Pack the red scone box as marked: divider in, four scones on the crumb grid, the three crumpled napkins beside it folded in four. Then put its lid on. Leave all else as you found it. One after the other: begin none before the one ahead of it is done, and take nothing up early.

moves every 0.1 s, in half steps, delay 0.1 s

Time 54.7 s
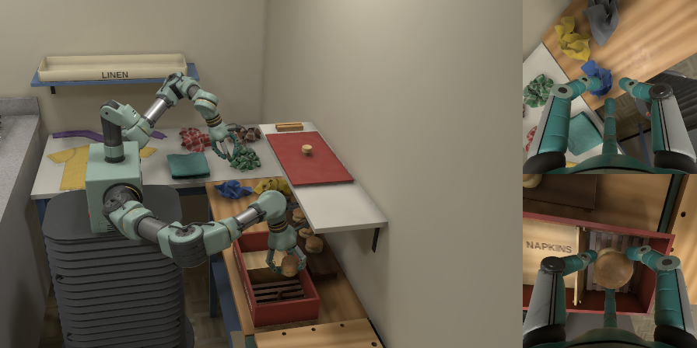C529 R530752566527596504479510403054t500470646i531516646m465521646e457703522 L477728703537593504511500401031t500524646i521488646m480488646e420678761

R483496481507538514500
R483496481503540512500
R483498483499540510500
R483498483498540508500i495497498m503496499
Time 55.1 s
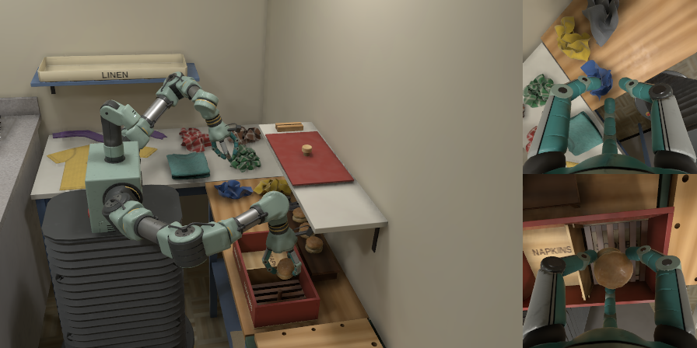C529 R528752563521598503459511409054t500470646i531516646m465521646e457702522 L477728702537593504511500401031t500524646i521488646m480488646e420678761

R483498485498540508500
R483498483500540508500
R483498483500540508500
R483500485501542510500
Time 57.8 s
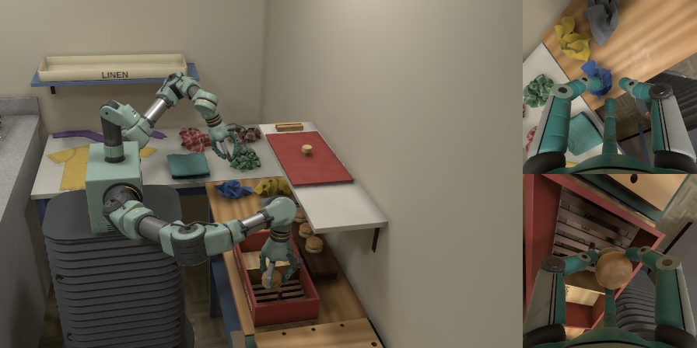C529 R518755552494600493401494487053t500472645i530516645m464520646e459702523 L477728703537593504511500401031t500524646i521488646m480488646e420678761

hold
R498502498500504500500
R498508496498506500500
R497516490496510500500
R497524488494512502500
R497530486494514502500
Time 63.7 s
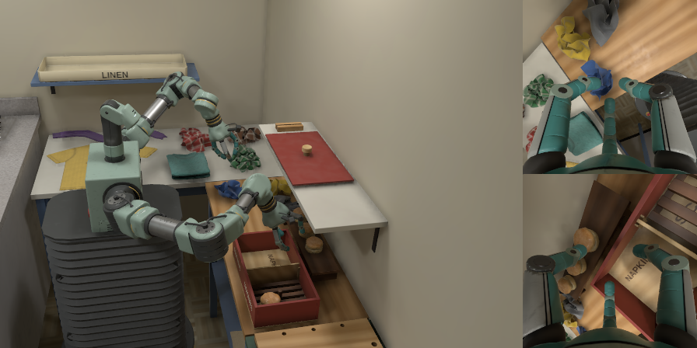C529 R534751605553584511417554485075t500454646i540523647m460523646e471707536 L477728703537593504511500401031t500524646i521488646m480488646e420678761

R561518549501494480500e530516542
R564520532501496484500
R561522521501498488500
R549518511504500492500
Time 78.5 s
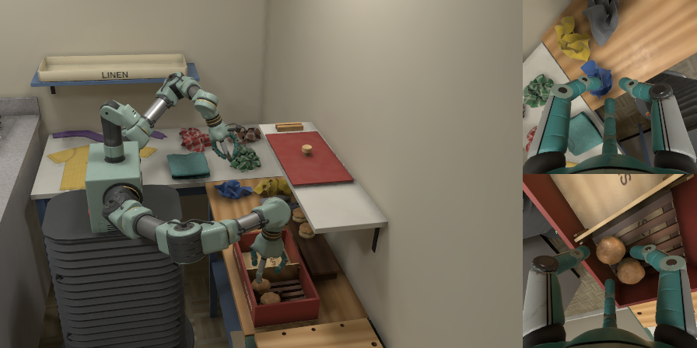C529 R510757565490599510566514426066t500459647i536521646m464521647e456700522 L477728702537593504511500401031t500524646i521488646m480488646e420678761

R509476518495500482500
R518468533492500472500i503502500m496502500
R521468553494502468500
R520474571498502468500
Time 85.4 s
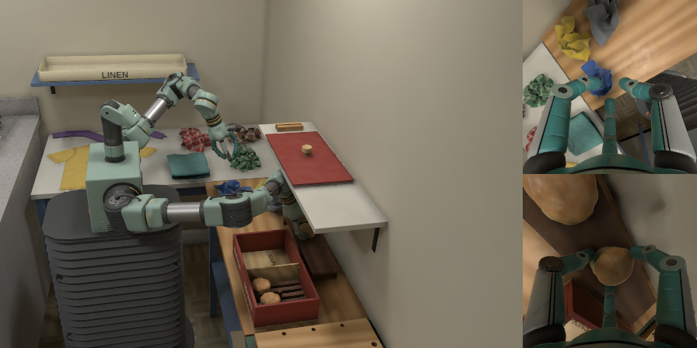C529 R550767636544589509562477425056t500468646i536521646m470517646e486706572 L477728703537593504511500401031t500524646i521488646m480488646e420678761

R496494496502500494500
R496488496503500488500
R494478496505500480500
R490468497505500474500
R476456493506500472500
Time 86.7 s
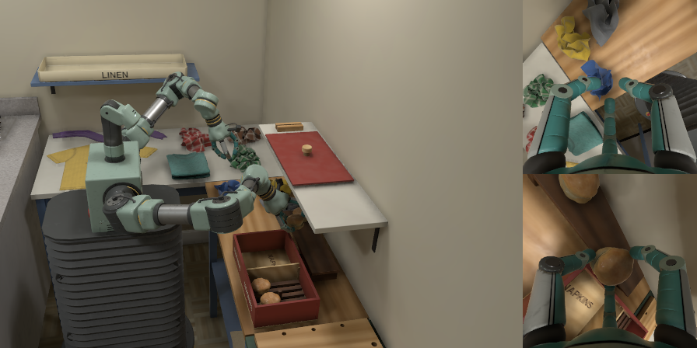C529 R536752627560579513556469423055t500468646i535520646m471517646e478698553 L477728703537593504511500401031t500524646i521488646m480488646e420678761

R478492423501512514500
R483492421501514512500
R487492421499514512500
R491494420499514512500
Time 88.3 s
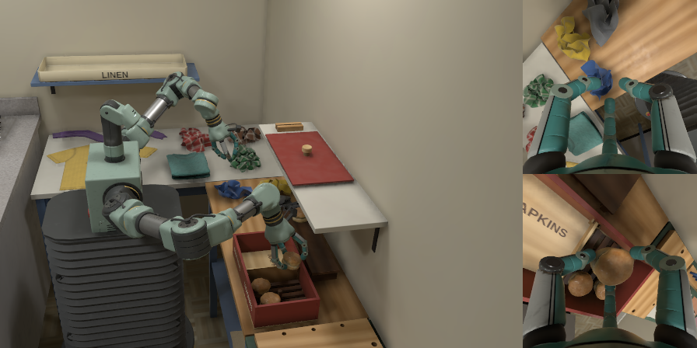C529 R531751569536593496532483407055t500468646i535520646m471517646e458699523 L477728703537593504511500401031t500524646i521488646m480488646e420678761

R508508423499518510500
R508506429498516508500
R508506437500516508500
R505504452500512506500i494495499m506497499
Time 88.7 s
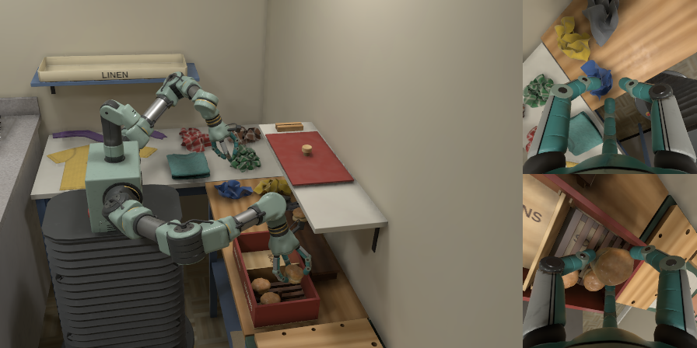C529 R532753558531595492525484404055t500468646i535520646m471517646e456700522 L477728703537593504511500401031t500524646i521488646m480488646e420678761

R504504464500508504500
R501500480498504502500
R500498492
hold
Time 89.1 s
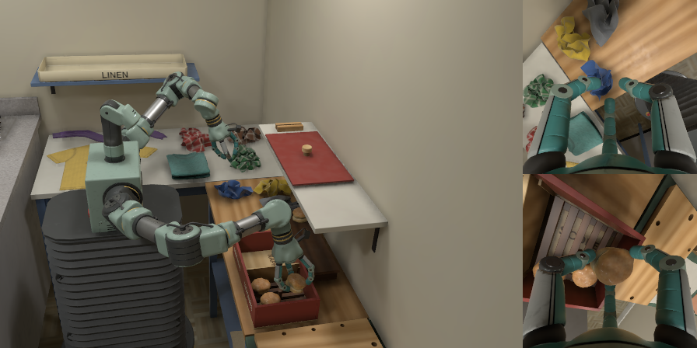C529 R533755550527596491519485403054t500468646i536520646m471517646e455701521 L477728702537593504511500401031t500524646i521488646m480488646e420678761

hold
hold
Ri492497498m505497498
hold
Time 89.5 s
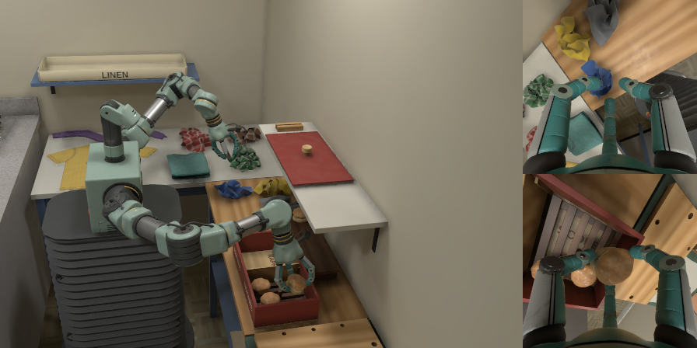C529 R533755550527596490519485403055t500468646i536520646m471517646e456701521 L477728703537593504511500401031t500524646i521488646m480488646e420678761

R498496504
hold
hold
hold
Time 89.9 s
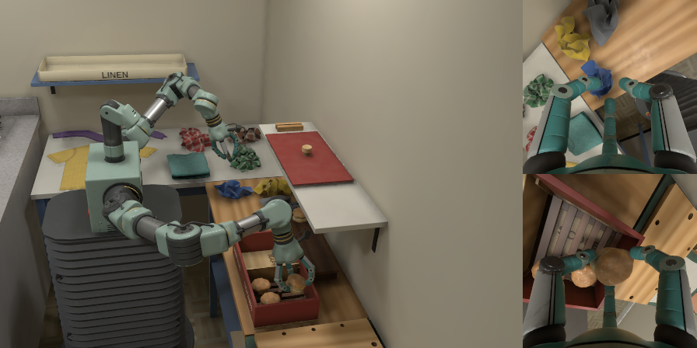C529 R534755550527596490519485403054t500468646i535520646m471517646e456701521 L477728703537593504511500401031t500524646i521488646m480488646e420678761

R496502502
R496508502500498500500i494496499
R496518502498494500500
R498524502498492500500
R498530502496490498500
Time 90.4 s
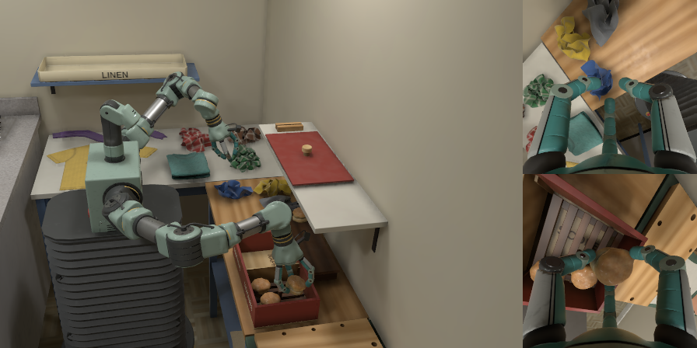C529 R533757550527596490521484403054t500468646i535520646m471517646e456702521 L477728703537593504511500401031t500524646i521488646m480488646e420678761

R498534502496490498500
R498538502496490498500
R498538502496492496500
R498538502496496492500
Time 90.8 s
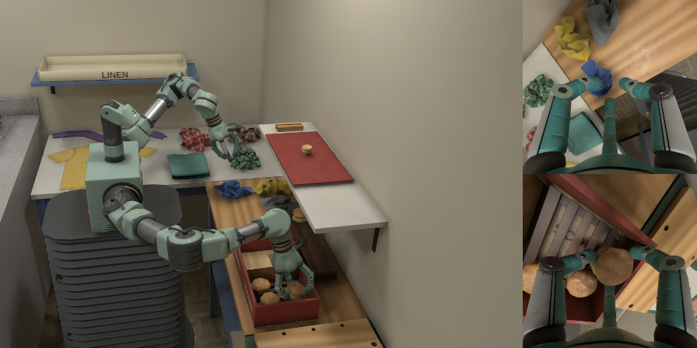C529 R534763551529595490526482405054t500468646i535520646m471517646e456704520 L477728703537593504511500401031t500524646i521488646m480488646e420678761

R498538502495498486500
R498534500495500484500
R498530500495500484500
R498522500495500488500
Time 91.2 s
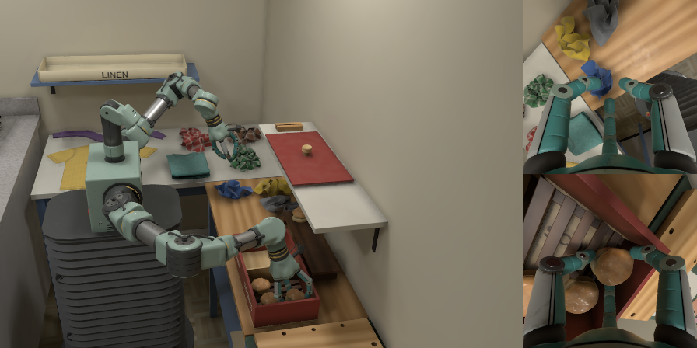C529 R534770550535593487526477406055t500468646i535520646m471517646e455708519 L477728702537593504511500401031t500524646i521488646m480488646e420678761

R498516502498500492500
R498508502
hold
hold
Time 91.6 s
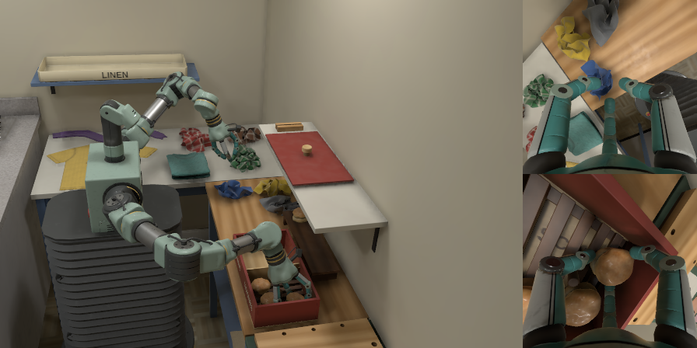C529 R534773550540591486525475407055t500468646i535520646m471517646e454710518 L477728703537593504511500401031t500524646i521488646m480488646e420678761

Rt500504499i495496499m505498499
Rt500501500i498499500m502499500
Rt500499500i501500500m499500500
Rt500498500i502501500m498501500
Rt500497500i503502500m497501500
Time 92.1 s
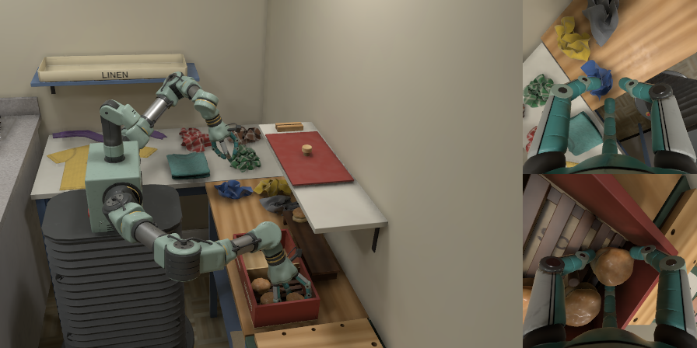C529 R534773551540591486525475407056t500467647i535520646m470517646e454710518 L477728703537593504511500401031t500524646i521488646m480488646e420678761

Rt500496500i504502500m497502500
Rt500493500i503502500m496502500
Rt500492500i501500500m497502500
Ri498499500
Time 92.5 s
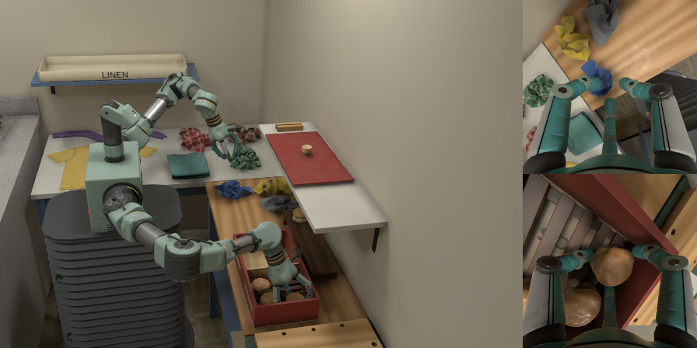C529 R534774550539591486525475406066t500461646i539522646m466519646e454711518 L477728703537593504511500401031t500524646i521488646m480488646e420678761

Rt500498500i497498500
Rm499501500
hold
Ri498499500
hold
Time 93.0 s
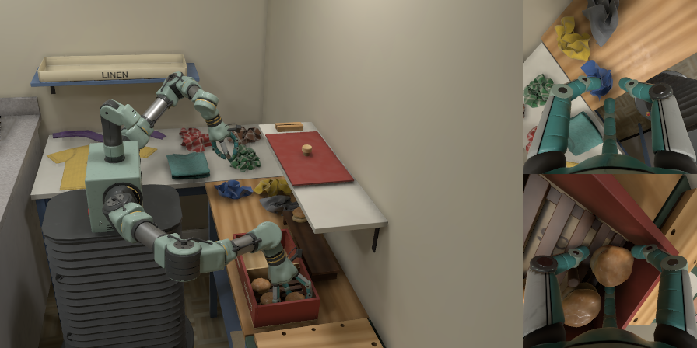C529 R534774550539591486525475407068t500458646i537521646m464521646e454711518 L477728703537593504511500401031t500524646i521488646m480488646e420678761

hold
R498484500500500504500i498499500
R498470500503500510500i498499501
R498450502505500518500
R496434504507500522500i500501500
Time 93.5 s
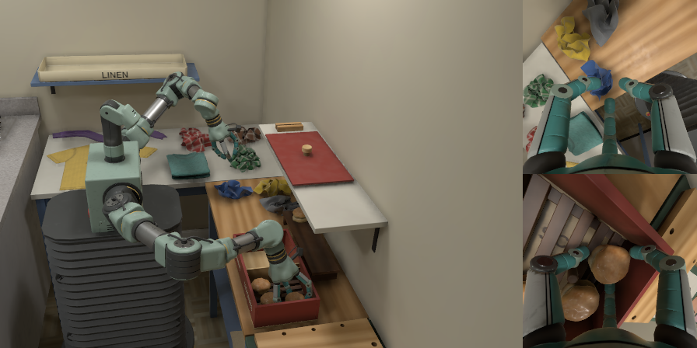C529 R534770550535593487526477406066t500458646i535520647m464521646e455709519 L477728702537593504511500401031t500524646i521488646m480488646e420678761

R494414504507498518500
R492408504
R492428504i501500500e499462510
hold
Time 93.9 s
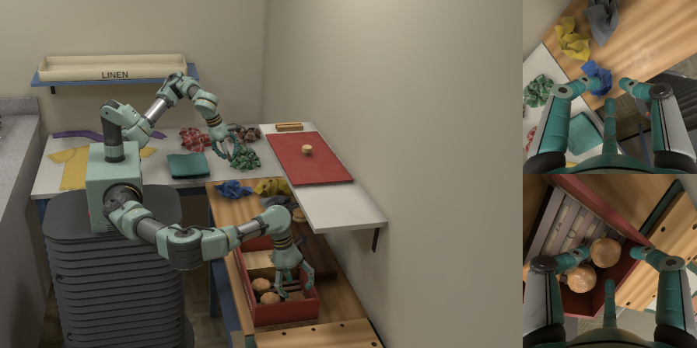C529 R533756551528596491529482406067t500458646i536521647m464521646e456702521 L477728703537593504511500401031t500524646i521488646m480488646e420678761

hold
hold
hold
R497488510506512496500t500496500i504502500m496502500
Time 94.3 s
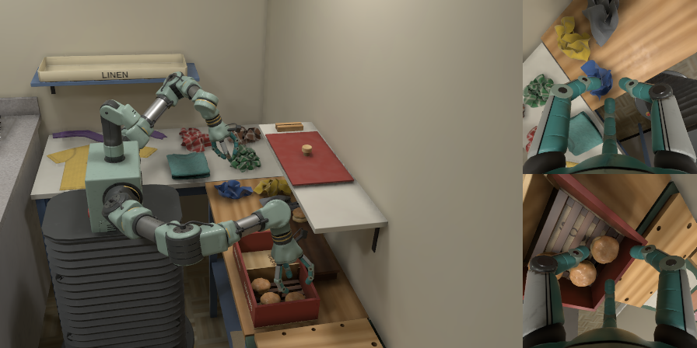C529 R533755551528596491528482406067t500458646i536521647m464521646e455700521 L477728703537593504511500401031t500524646i521488646m480488646e420678761

R493480520514522493500
R492474539517530489500
R491478553519530489500
R492480569519530487500
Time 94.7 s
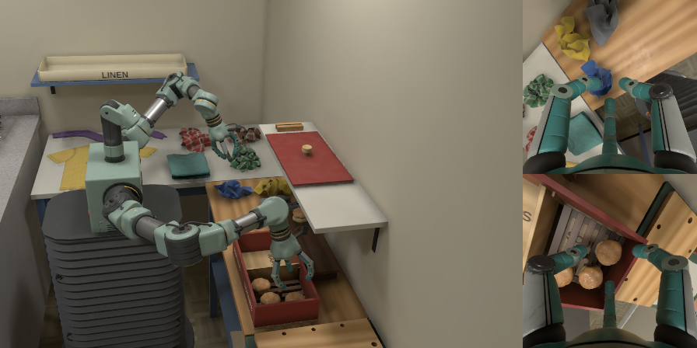C529 R532752556532595494513490401075t500454646i539523647m461522646e455701521 L477728702537593504511500401031t500524646i521488646m480488646e420678761

R490484579519530489500
R491484587519532489500
R491486593519532489500
R491488595519532489500
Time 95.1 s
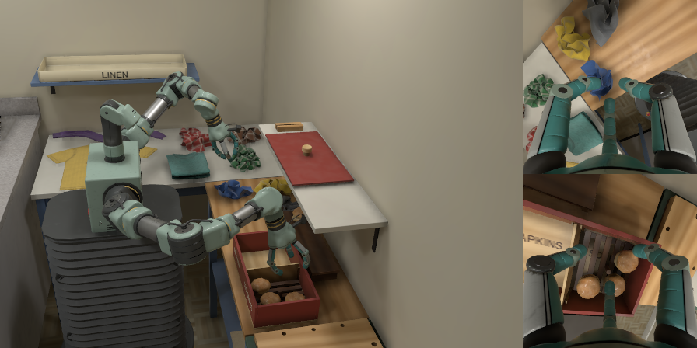C529 R532750570537593499494501400075t500454646i540523647m461523646e458700523 L477728703537593504511500401031t500524646i521488646m480488646e420678761

R489490595519530489500
R489494589519530489500
R489494585519532489500
R490498577522532491500
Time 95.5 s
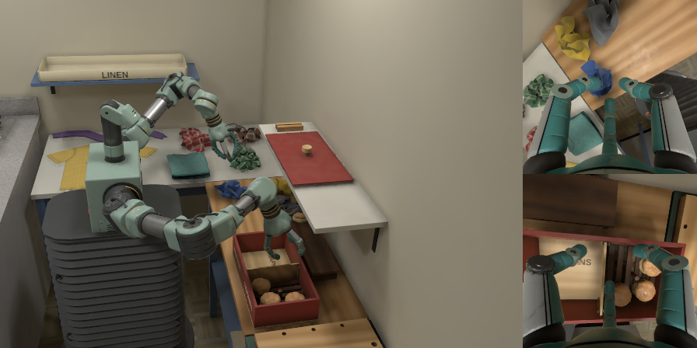C529 R531749586543590501476513404075t500454646i540523647m461523646e463700529 L477728703537593504511500401031t500524646i521488646m480488646e420678761

R490496575522532495500
R490498569522530497500
R488498569522530499500
R488500567524530499500
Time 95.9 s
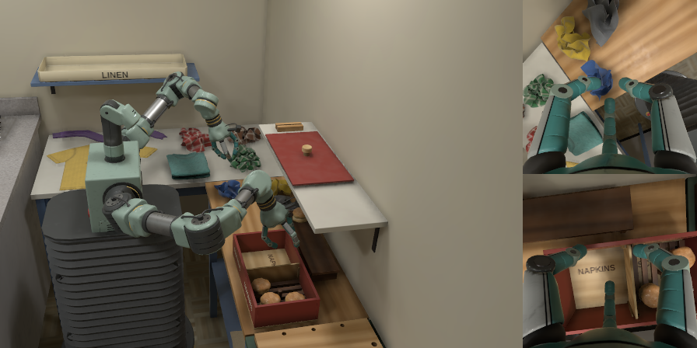C529 R529749599546588504460525412075t500454646i540523647m461523646e468700534 L477728703537593504511500401031t500524646i521488646m480488646e420678761

R488500567524532499500
R488500567524532499500
R488500567522530497500
R490500567522530497500
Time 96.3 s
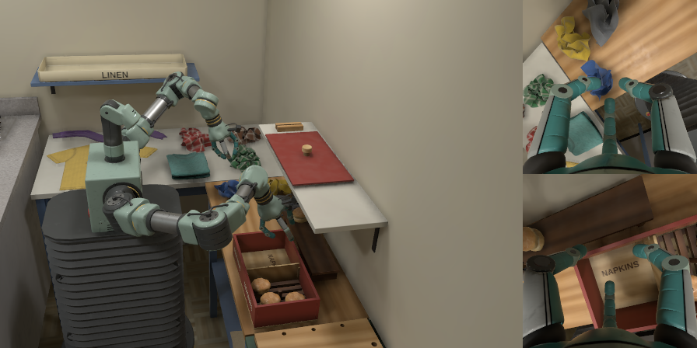C529 R528749610548587507444537426075t500454646i540523647m461523646e473702541 L477728703537593504511500401031t500524646i521488646m480488646e420678761

R490500567522530497500e527502545
R492500565524532499500
R492502565524530499500
R494502564524530499500
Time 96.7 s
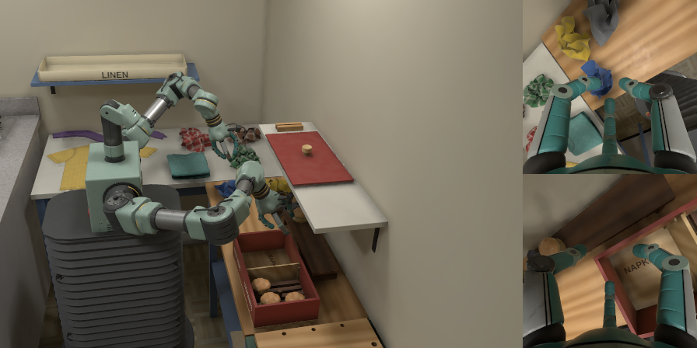C529 R527750620551585510434546440075t500454646i540523647m461523646e476702546 L477728703537593504511500401031t500524646i521488646m480488646e420678761

R496502564522530499500
R500502568522530497500
R504504572522528497500
R515510579520524495500
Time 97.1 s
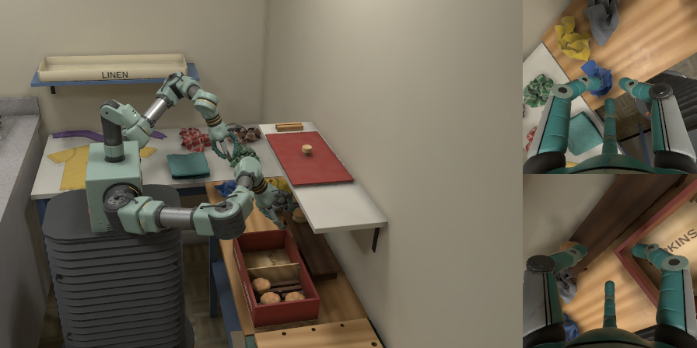C529 R527751632554583511426553460075t500454646i540523647m461523646e481704555 L477728703537593504511500401031t500524646i521488646m480488646e420678761

R527512587518520493500
R539518590514516491500
R547520587512514491500
R546520577510512491500
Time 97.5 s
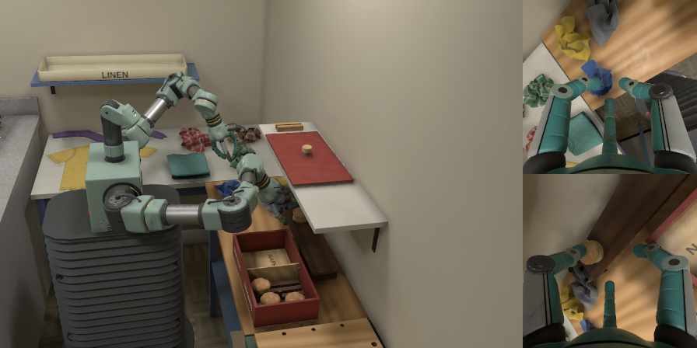C529 R533753647558580513424560475075t500454646i540523647m461523646e486707568 L477728703537593504511500401031t500524646i521488646m480488646e420678761

R544516568510510493500
R535512552508508494500
R526508537508504496500e504510538
R515504519504502496500e501502522
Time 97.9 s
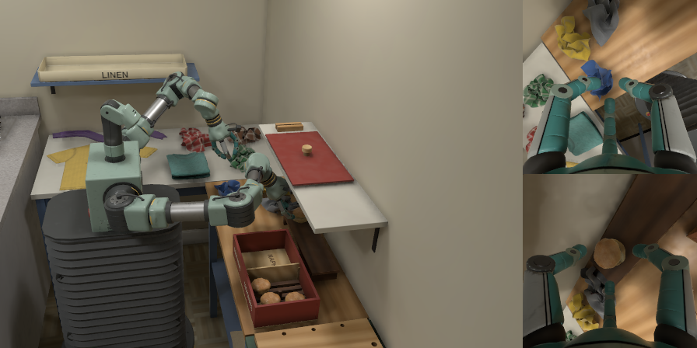C529 R541757659562577513425563483075t500454646i540523647m461523646e489712582 L477728703537593504511500401031t500524646i521488646m480488646e420678761

Re501500510
hold
hold
hold
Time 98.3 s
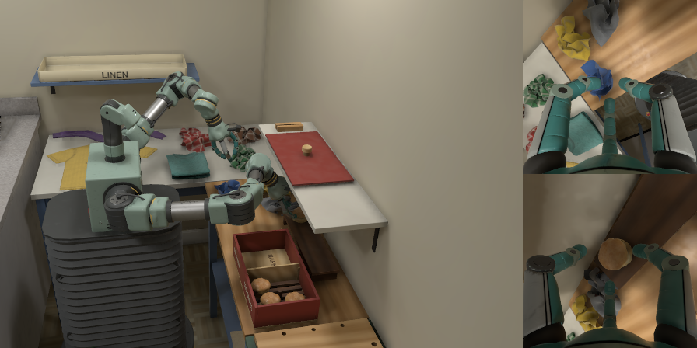C529 R542757660563577513425564483075t500454646i540523647m461523646e488711583 L477728703537593504511500401031t500524646i521488646m480488646e420678761

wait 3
R498498496
hold
R498498496
hold
hold
R500500500500500502500
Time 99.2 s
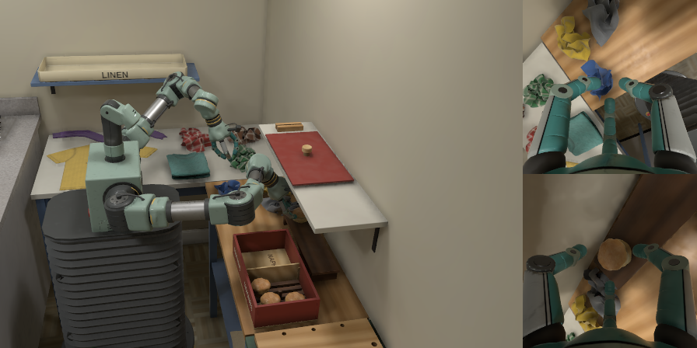C529 R542757660563577513425564483075t500454646i540523647m461523646e488711583 L477728703537593504511500401031t500524646i521488646m480488646e420678761

R504504500500500504500
R510510503500500506500
R514514505498500506500
R516518507498500508500
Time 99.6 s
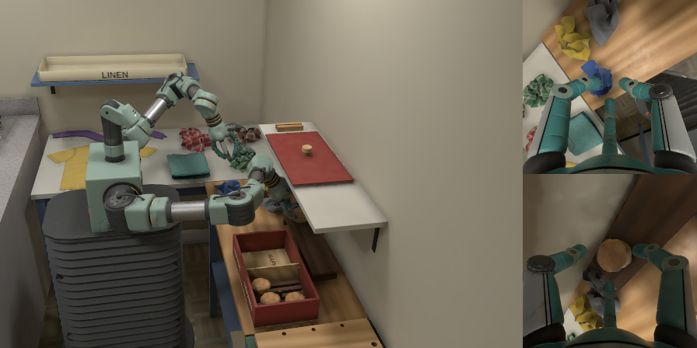C529 R543759660561578513423562483075t500454646i540523647m461523646e489713584 L477728703537593504511500401031t500524646i521488646m480488646e420678761

R516520507497500510500
R514522505497500514500
R512522503497500514500
R508520502497500514500
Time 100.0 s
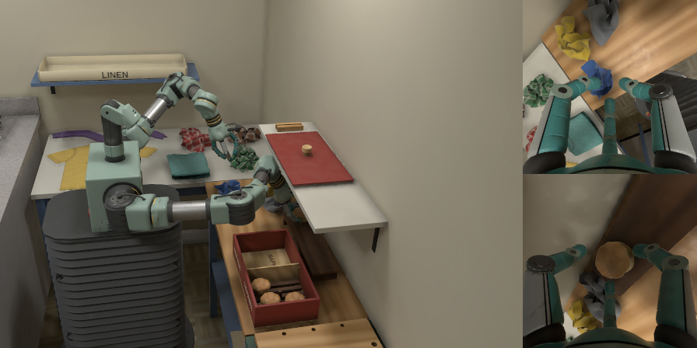C529 R546763661554583512419556482075t500454646i540523647m461523646e489714588 L477728703537593504511500401031t500524646i521488646m480488646e420678761

R506516500497500514500
R504510500497500514500
R502508500499500512500
R500504500499500510500
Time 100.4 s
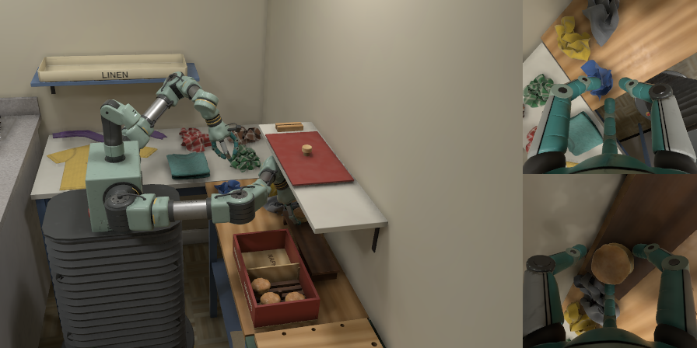C529 R547766662547588510415548481075t500454646i540523647m461523646e489715592 L477728703537593504511500401031t500524646i521488646m480488646e420678761

R498504498
R498500498498500504500
Ri500501500
hold
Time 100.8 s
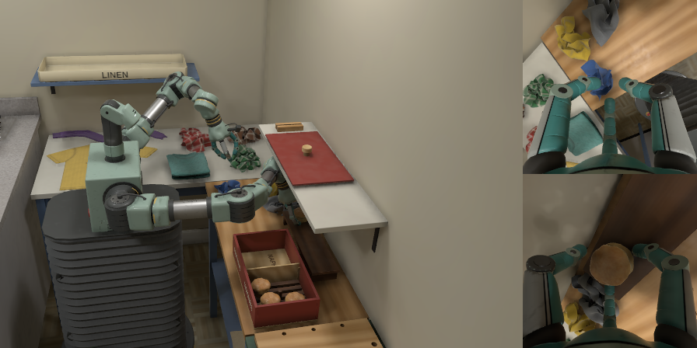C529 R547767662544589509413545481075t500454646i540522646m460522646e489715593 L477728703537593504511500401031t500524646i521488646m480488646e420678761

Rm500501500
hold
Rt500504500i496499500m504499500
Rt500505500i495498500m504498500
Rt500505500m504498500
Rt500505500i496498500m504498500
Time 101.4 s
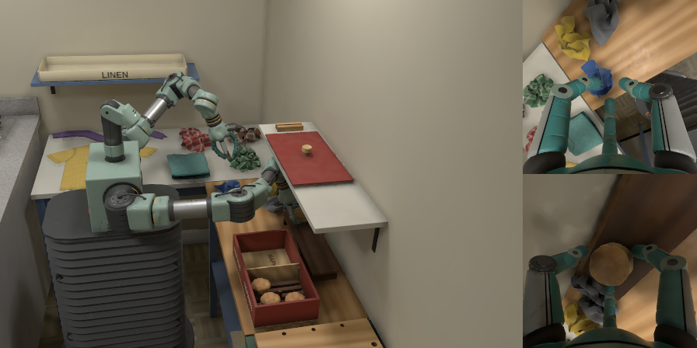C529 R547767662544589509413545481067t500459646i536520646m464520646e489715593 L477728703537593504511500401031t500524646i521488646m480488646e420678761

Rt500505500i496498500m504498500
Rt500505500i496498500m504498500
Rt500505500i499500500m504498500
Rt500499500m504498500
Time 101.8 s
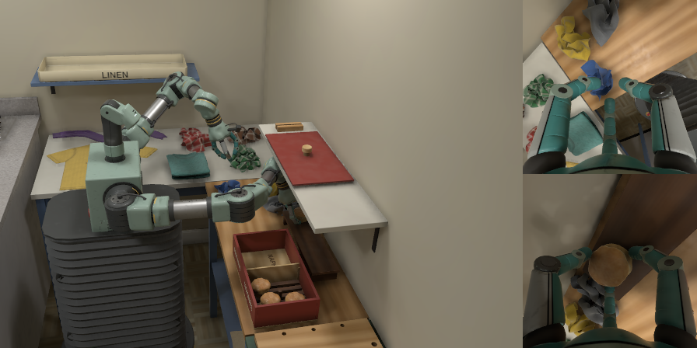C529 R547767662544589509413545481060t500463647i534520647m467519646e489715593 L477728703537593504511500401031t500524646i521488646m480488646e420678761

Rm504498500
Rt500503499i496497499m503499499
Rt500508498i491495498m507496498
Rt500509498i490494498m508496498
hold
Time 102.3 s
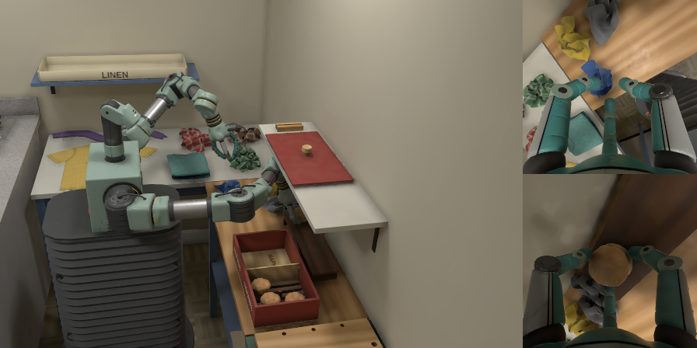C529 R547767662544589509413545481057t500464646i533519646m470517646e489715593 L477728703537593504511500401031t500524646i521488646m480488646e420678761

hold
R498492498502500494500i491495498
R496486496503500488500t500506499
R494478496505500480500
R490468495507500474500
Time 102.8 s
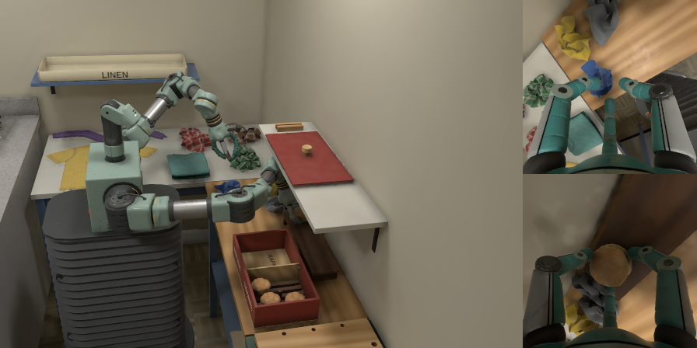C529 R547767662547588510414548481055t500465646i532519646m470517646e489715592 L477728703537593504511500401031t500524646i521488646m480488646e420678761

R477456491506500472500
R463446486507500474500
R449446479505500482500
R440452471
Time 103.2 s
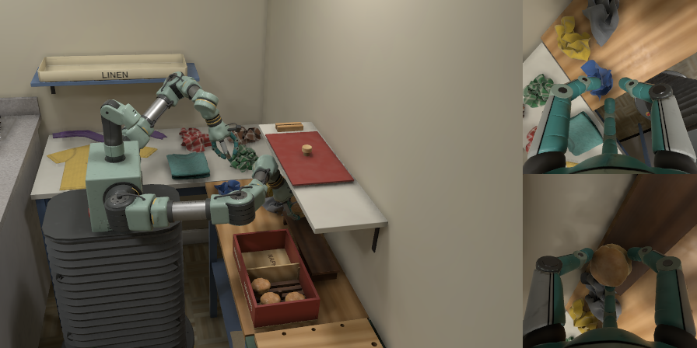C529 R543759660561578513424563483054t500465646i532519646m471517646e489711584 L477728703537593504511500401031t500524646i521488646m480488646e420678761

R438462461500500500500
R439470451498500508500
R447478441495496512500
R454482435493490514500
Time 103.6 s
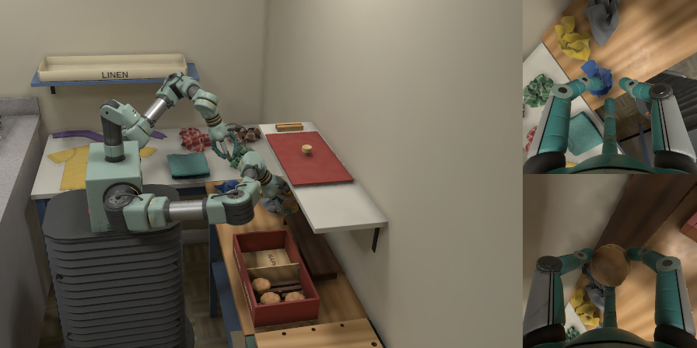C529 R533753654561578514424563483053t500465646i531519646m471517646e487706575 L477728703537593504511500401031t500524646i521488646m480488646e420678761

R466486426493484512500
R473488421491478513500
R481490419491476511500
R487492419491476511500
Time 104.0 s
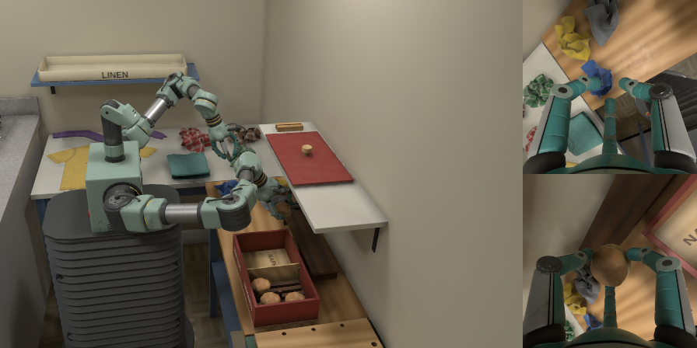C529 R527751642554583515422556473053t500466646i531519646m471517646e483705561 L477728703537593504511500401031t500524646i521488646m480488646e420678761

R491494418492478508500
R495492416492480508500
R497492416492480508500
R501492416490480509500
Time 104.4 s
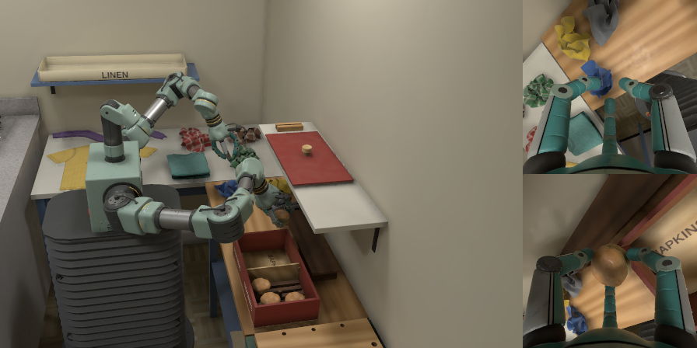C529 R526750627547586518423550460053t500466646i531518646m471517646e478705548 L477728703537593504511500401031t500524646i521488646m480488646e420678761

R503494418490478509500
R503496418490478509500
R503498418493476510500
R503498418493474510500
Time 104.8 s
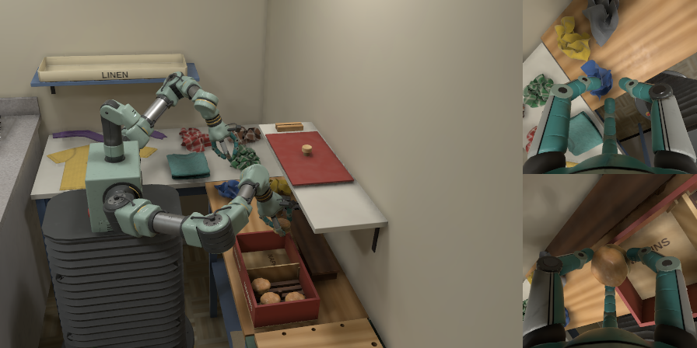C529 R526750613540590519427544448053t500466646i531518646m471517646e472706537 L477728703537593504511500401031t500524646i521488646m480488646e420678761

R505498418493472510500
R507498419492468508500
R507502419492468508500
R507504419493466510500
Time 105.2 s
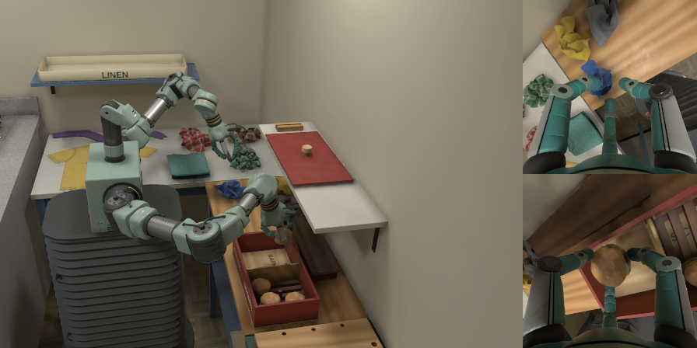C529 R527750601532592521433538436053t500466646i531518646m471517646e467706531 L477728703537593504511500401031t500524646i521488646m480488646e420678761

R507506419493466510500
R509506419493466510500
R511508419492466508500
R514508421492468508500
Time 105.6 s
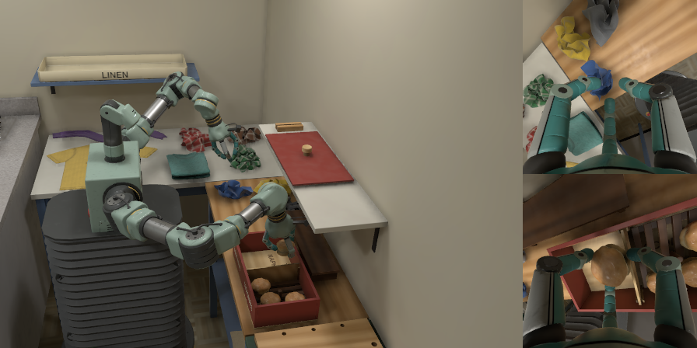C529 R528752585521595523447531421053t500466646i531518646m471517646e463707526 L477728703537593504511500401031t500524646i521488646m480488646e420678761

R512510429494470508500m505496498
R510508437494474508500
R509506451494478506500
R506502464496484504500
